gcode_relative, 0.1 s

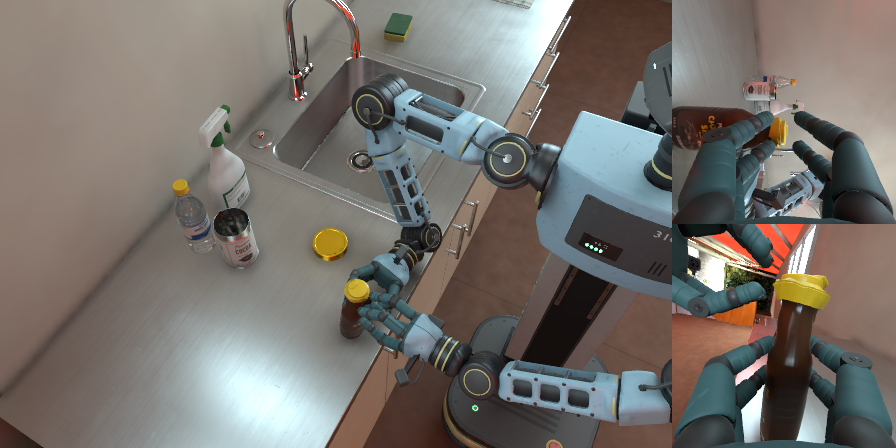R 346 -397 94, 99 -15 7, -17 -96 22, 24, tips 19 -15 129, 19 26 132, -19 24 132, -19 -20 130. L 379 -353 173, -10 -99 -3, 0 -3 100, 20, tips 19 18 131, 19 -18 131, -19 -18 131, -19 18 131. Camera 824 -126 1138, -49 -32 -81, -49 87 -4

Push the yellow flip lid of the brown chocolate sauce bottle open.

T1 G91 G1 X-0.2 Y-0.1 Z-1.2 A0.0 B0.0 C0.0 S9.4
T2 G91 G1 X-1.1 Y-3.3 Z-0.1 A0.0 B0.0 C0.3 S20.1
